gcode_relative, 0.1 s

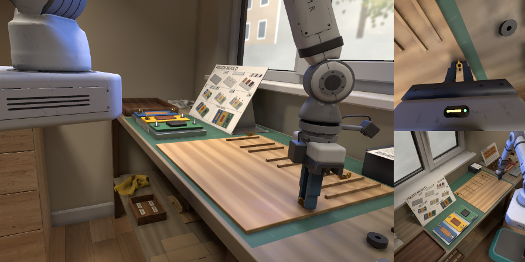R 383 -423 26, 0 0 -100, -62 -79 0, 15. Base. Camera -95 -633 270, 64 73 -24, 76 -65 5

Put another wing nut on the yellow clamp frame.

G91 G1 X0.1 Y1.0 Z15.8 A0.0 B0.0 C0.5 S0.0
